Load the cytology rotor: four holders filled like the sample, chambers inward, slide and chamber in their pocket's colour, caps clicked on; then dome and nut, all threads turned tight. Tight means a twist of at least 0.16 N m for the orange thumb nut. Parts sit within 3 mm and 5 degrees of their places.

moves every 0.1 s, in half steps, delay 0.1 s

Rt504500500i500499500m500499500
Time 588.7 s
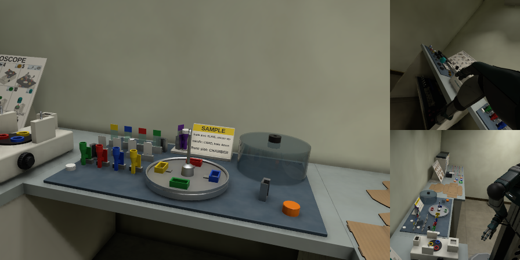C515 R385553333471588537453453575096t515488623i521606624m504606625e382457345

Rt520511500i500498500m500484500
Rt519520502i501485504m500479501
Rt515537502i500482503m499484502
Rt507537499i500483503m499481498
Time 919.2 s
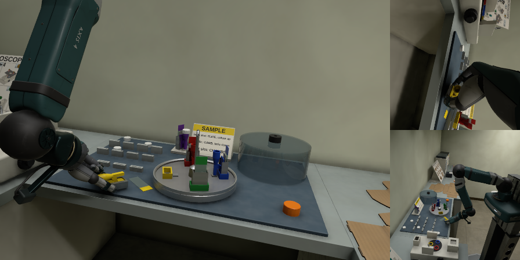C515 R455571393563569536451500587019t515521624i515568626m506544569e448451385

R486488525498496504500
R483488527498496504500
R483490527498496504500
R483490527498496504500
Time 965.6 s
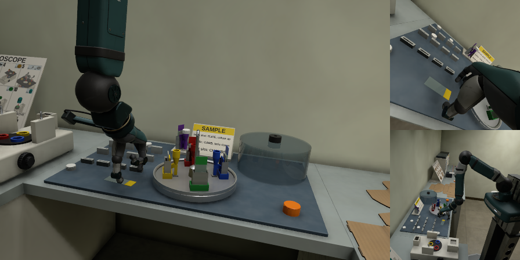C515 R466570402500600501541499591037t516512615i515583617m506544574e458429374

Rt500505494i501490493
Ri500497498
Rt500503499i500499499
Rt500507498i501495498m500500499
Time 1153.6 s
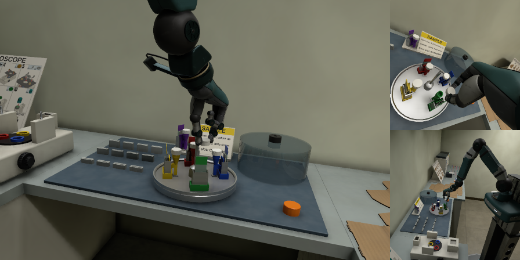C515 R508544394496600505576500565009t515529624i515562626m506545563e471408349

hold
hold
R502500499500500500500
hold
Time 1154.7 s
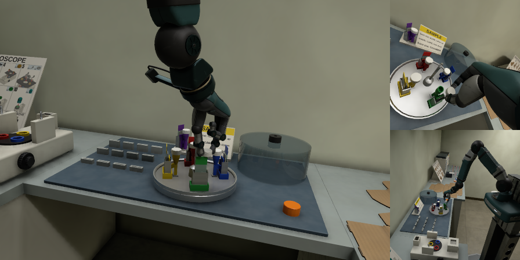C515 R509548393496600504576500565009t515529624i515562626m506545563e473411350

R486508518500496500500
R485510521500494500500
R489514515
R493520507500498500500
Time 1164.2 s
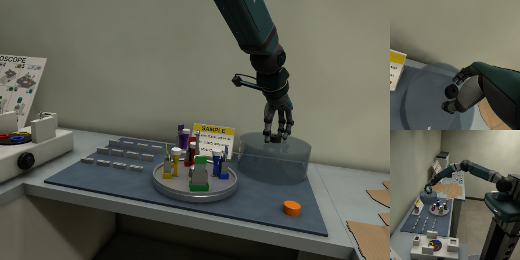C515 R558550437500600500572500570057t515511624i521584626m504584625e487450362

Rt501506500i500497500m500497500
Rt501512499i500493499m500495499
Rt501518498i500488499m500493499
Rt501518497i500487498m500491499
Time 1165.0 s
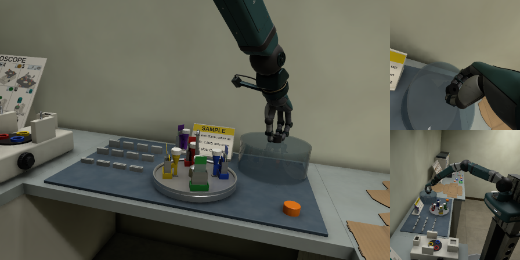C515 R558551437500600500572500570027t516529623i521571624m504571624e487450362

Ri500489498m500494499
Rt500514496m500494499
Ri499489498
Rt501515496m500494499
hold
R500496500
R500494500
R500490500
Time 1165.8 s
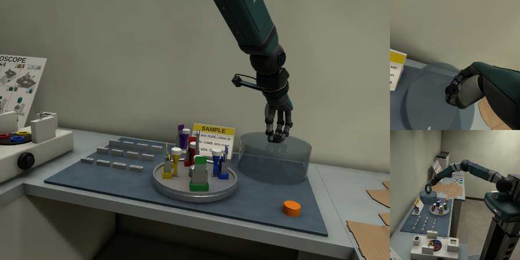C515 R558550437500600500572500570026t516528623i521569625m504570625e487450362

R500482500
R500472500
R499460498
R500440500
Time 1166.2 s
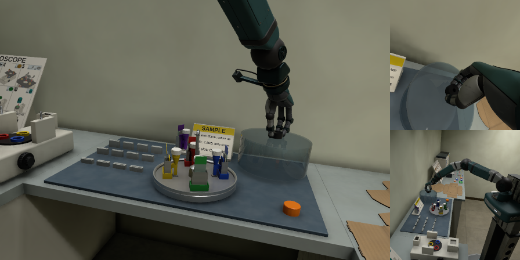C515 R558547437500600500572500570026t516528623i521569625m504570625e486448362

R500424500499498498500
R498414501
R497412500499498498500
R495412496499498498500
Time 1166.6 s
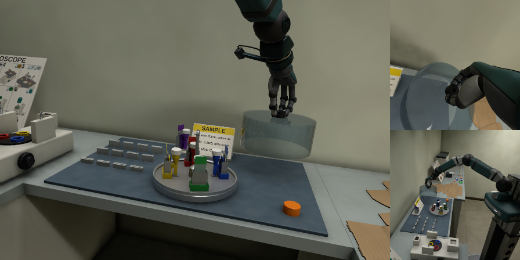C515 R558531437501600500571500571026t516528623i521569625m504570625e484438360

R487414492499498498500
R464430481498496501500
R443448472498496501500
R430472464500496500500
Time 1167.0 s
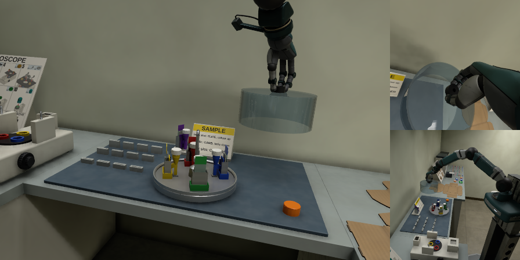C515 R553515434501600499569500572026t516528623i521569625m504570625e480424356

R425488461500496500500
R422498460498496501500
R422498460500496503500
R421500458500496503500
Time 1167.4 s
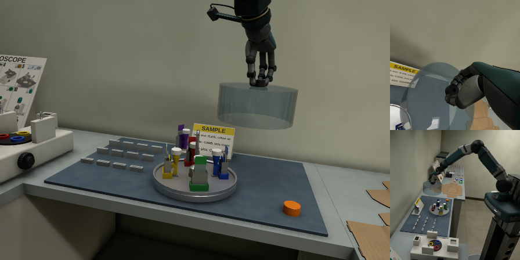C515 R537513426501600499567500574026t516528623i521569625m504570625e471410351

R422498460501496502500
R420498461501496502500
R420500461500496503500
R422504460500496503500
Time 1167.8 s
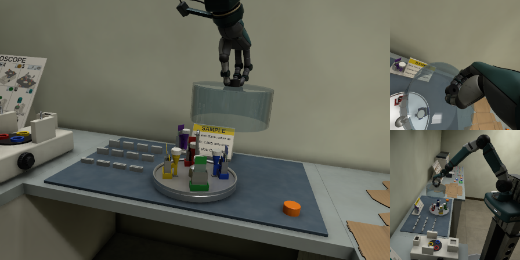C515 R520513418501600500565499576026t516528623i521569625m504570625e463400345

R426510462501496502500
R439532470501496502500
R453558479498496501500
R473576490
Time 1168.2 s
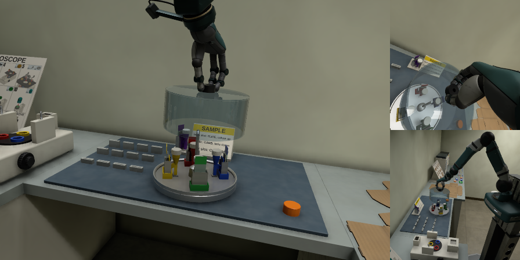C515 R506518410500600501563499578026t516528623i521569625m504570625e457395342

R490580497498498501500
R500568500
R500550500
R500526500
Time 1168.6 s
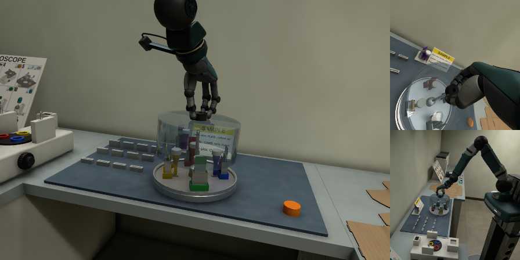C515 R504533409499600500562500579026t516528623i521569625m504570625e462403349

R500508500
hold
hold
hold
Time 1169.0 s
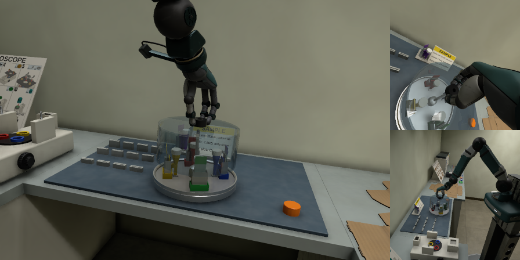C515 R503536409499600500562500579026t516528623i521569625m504570625e464405352

hold
hold
R499500498m501494497
R498504497
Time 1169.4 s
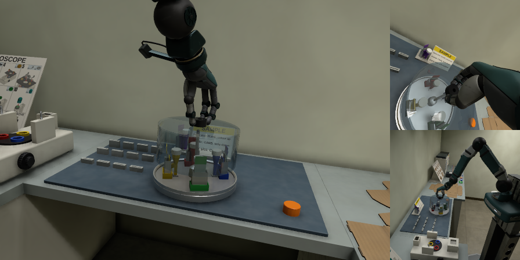C515 R503536409499600500562500579026t516528623i521569625m504570625e464405352

R496506495
R498508497
R500508500
R500508500
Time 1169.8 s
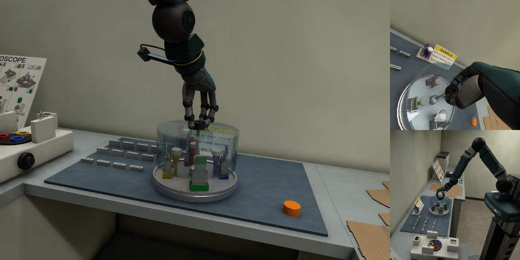C515 R503538409499600500562500579026t516528623i521569625m505570625e464406352

R500508500
R500510500
R500510500
R500508500
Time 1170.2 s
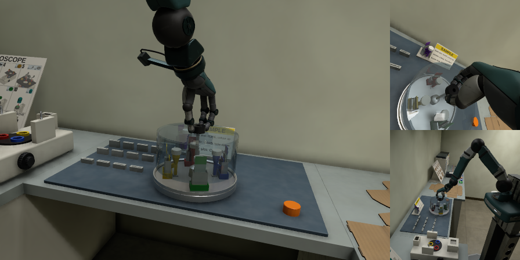C515 R503540409499600500562500579026t516528623i521569625m505570625e465408353

R500508500
R499508498
R500508500
R500510500
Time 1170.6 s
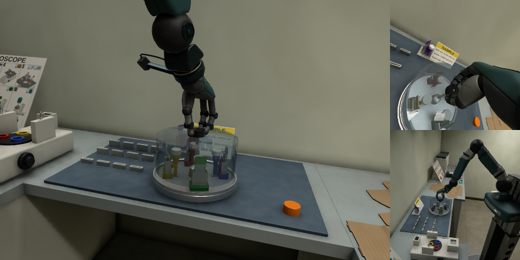C515 R503542409499600500562500579026t516528623i521569625m505570625e466409354

R500510500
R500508500
R500508500
R499508498
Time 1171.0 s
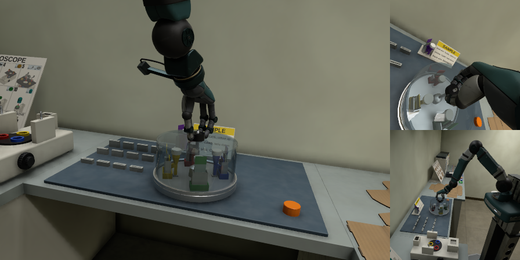C515 R503545409499600500562500579026t516528623i521569625m505570624e467411356

R500506500
hold
hold
hold
R500500497t500508498i500495499m500497499
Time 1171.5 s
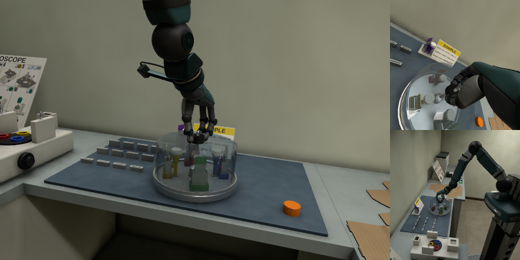C515 R503546409499600500562500579026t516528623i521569625m505570624e467412356

Rt500501500i500499500m500499500
Rt500498500i500502500m500502500
R500500500t500496500i500504500m500504500
Rt500489500i500510500m500510500
Rt499487500
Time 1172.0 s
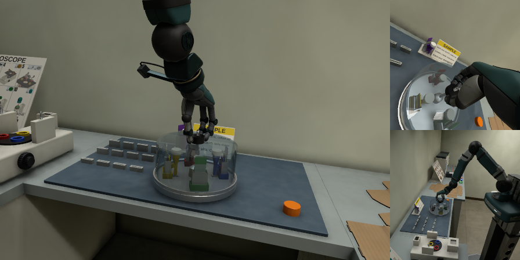C515 R503546409499600500562500579031t516526624i521571625m504572625e467412356

Rt499491500i500506500m500505500
hold
hold
hold
hold
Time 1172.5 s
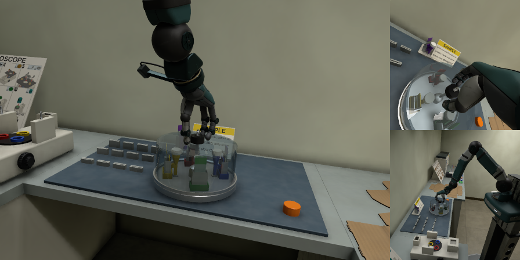C515 R503546409499600500562500579050t515514624i521580625m504580625e467412356

hold
R500486500
R500470500
R500456500
R499450498
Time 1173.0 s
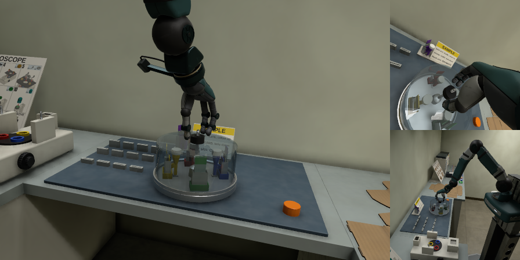C515 R503542409499600500562500579050t515514624i521580625m504580625e466410355

R499452498
R500460500
R501476502
hold
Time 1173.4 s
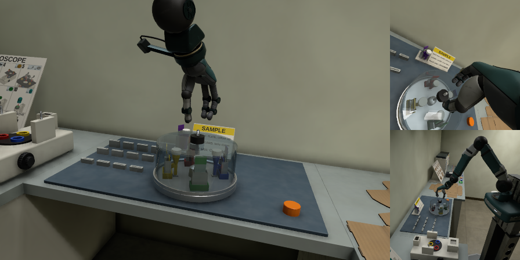C515 R503532409500600500562500579050t515514624i521580625m504580625e462403350

R500500500
hold
Rt500500501
Rt500497501i499504501m500495499
Rt500489502i498512502m500483489
Rt500480500i496518500m501469471
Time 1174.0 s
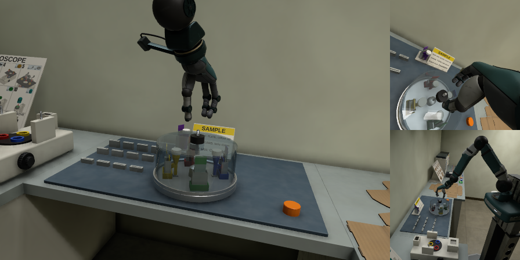C515 R503532409499600500562500579052t515513625i521582626m504577624e462403349

Rt500478498i495519498m502470457
Rt500484498i496515497m502483464
Rt500491498m501494478
hold
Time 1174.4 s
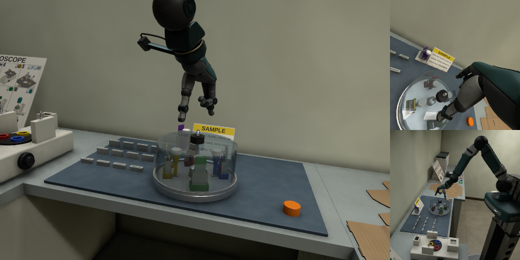C515 R503532409499600500562500579070t515490624i515604624m506545581e462403349

Rm500499496
hold
R502500499t500506501i500496501
R516500491499502498500t500517501i500487501
R538500480498504497500t500516501i500487501
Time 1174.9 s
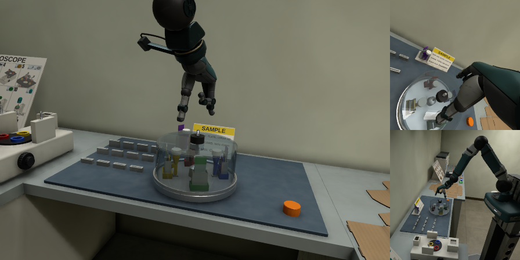C515 R503532409499600500562500579069t515489623i515603625m506544575e462403349

R564500466498508497500t500513500
R583500455496512495500t500512500i500492499
R593500448498516497500t500513500i500490500
R598500444498518497500t500507500i500489500
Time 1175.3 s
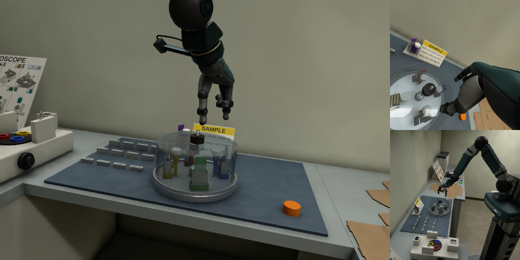C515 R515532402502600498566500575044t515507624i515589626m506544575e467404347

R600500443499520498500t500504500i500495500
R600504443499520498500t500502500i500495500
R596518445499520498500i500496500
R590538447500518500500t500498500i500499500
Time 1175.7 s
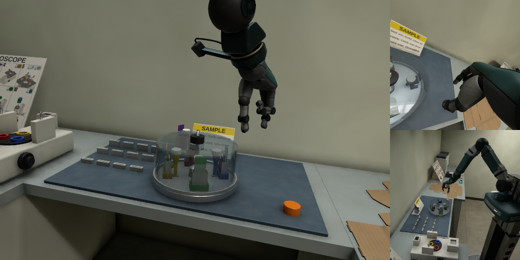C515 R536533391502600497576500565031t515515624i515579626m506544575e476407341

R574562456503518500500t500505499i500493499m500500499
R557584466503516500500t500502500i500499500
R540596476504514502500t500505499i500494499
R524600485504512502500t500500501i500502500
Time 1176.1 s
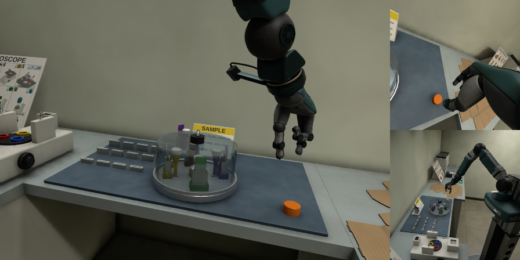C515 R551545382501600497584501554026t515518624i515574625m506544574e487418340

R511584492504508499500m500500501
R502562496
R499534498
R499514498500500500500
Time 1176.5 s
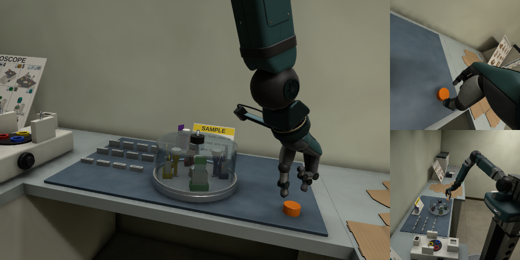C515 R555561381500600500587500549026t515518625i515575625m506543574e495432342

hold
hold
hold
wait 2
R502510503
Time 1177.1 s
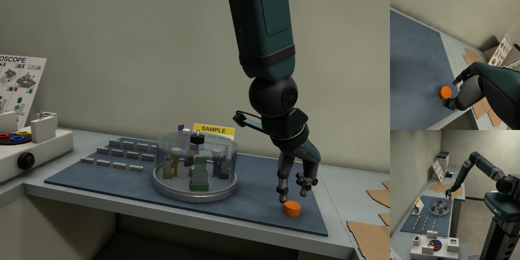C515 R554564380500600500587500549027t515518625i515575625m506543575e495434343

R502522506
R501528504
R501526502
R500522500
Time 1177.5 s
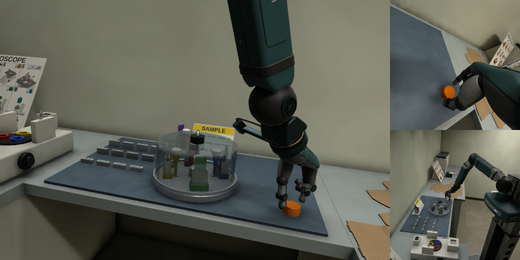C515 R555569381500600500587500549027t515518625i515575625m506543575e496437343

R500516500
hold
R500502500
R500500500
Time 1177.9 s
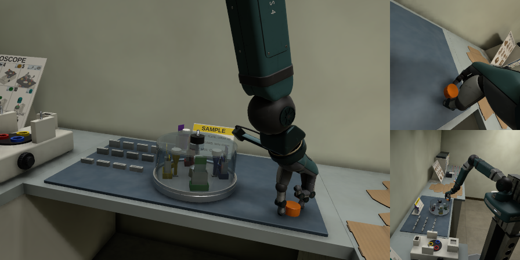C515 R555572381500600500587500549027t515518625i515575625m506543575e497440344

hold
Rt501507499i500496500
hold
Ri500496500
Rt500504500i500496500
Ri499496500
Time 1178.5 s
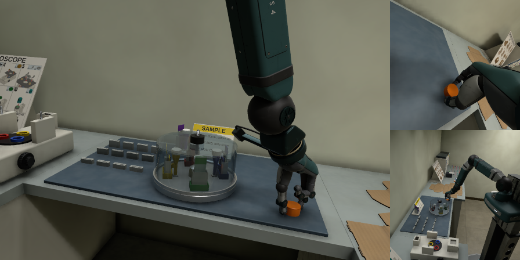C515 R555572381500600500587500549019t516524624i515572625m506543575e497440344

Rt499503500
Rt500501500i500498500m500500499
Rt500505499i501494499m500500497
Rt501509498i502490498
Rm500500497
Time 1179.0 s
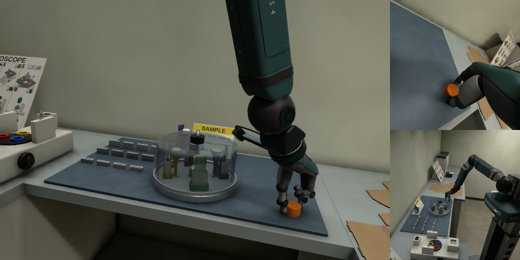C515 R555572381500600500587500549017t515525624i515570626m506543574e497440344

Rt501511498i501490498m500500497
Rm500500497
Rm500500497
Rm500500497
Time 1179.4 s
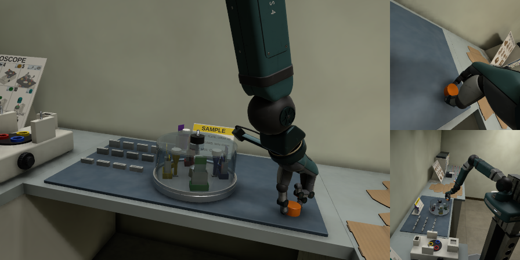C515 R555572381500600500587500549015t515526624i515569625m506544570e497440344

hold
R500496500i501489498m500500497
R500482500
R498460501m500500497
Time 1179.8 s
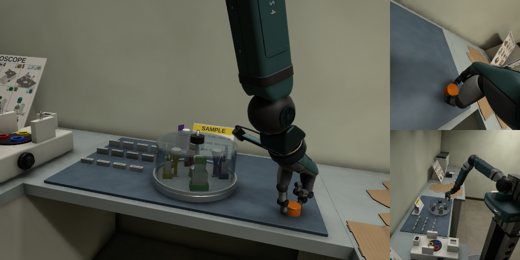C515 R555572381500600500587500549015t515526624i515569625m506544567e497440344

R497434502499496498500
R494412505496492498500
R484398509496490498500m500501499
R473394514496488498500
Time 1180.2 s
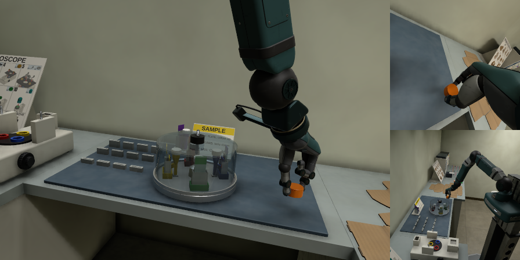C515 R554559382501600499586500552015t515526624i515569626m506544564e493429342

R456400522496486498500
R442412529497484500500
R423438541498484501500
R409464548500482503500
